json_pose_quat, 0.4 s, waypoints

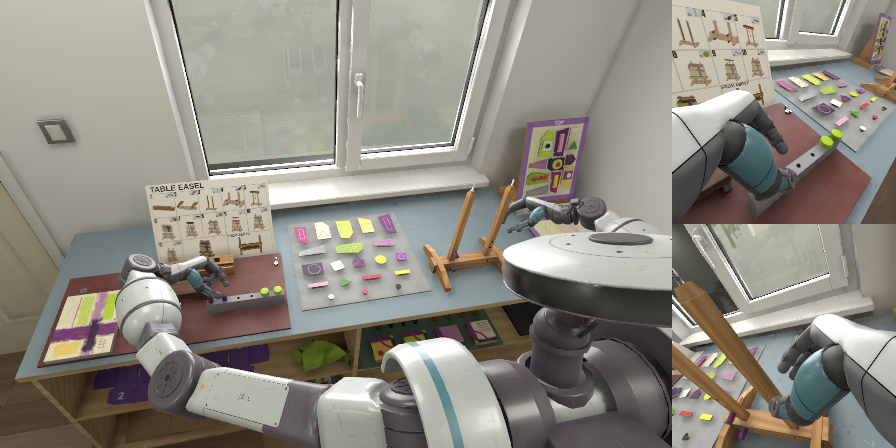R 773 -425 192, -1 82 -58, 100 1 0, 38, tips 22 29 153, 30 87 155, 6 87 155. L 726 568 108, -29 -61 -74, -90 43 0, 14, tips 21 -34 153, 23 -82 155, 9 -55 93. Base. Camera -140 383 1112, 73 -16 -67, -19 -98 2
{"right": {"position": [0.773, -0.425, 0.192], "rotation": [0.326, -0.625, -0.631, -0.325], "gripper": 0.038, "thumb": [0.022, 0.029, 0.153], "index": [0.030, 0.087, 0.155], "middle": [0.006, 0.087, 0.155]}, "left": {"position": [0.726, 0.568, 0.108], "rotation": [0.303, 0.499, -0.788, 0.193], "gripper": 0.014, "thumb": [0.021, -0.034, 0.153], "index": [0.023, -0.082, 0.155], "middle": [0.009, -0.055, 0.093]}, "base": [0.000, 0.000, 0.000]}

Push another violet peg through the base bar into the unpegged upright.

{"left": {"position": [0.723, 0.568, 0.077], "rotation": [0.303, 0.500, -0.789, 0.192]}}
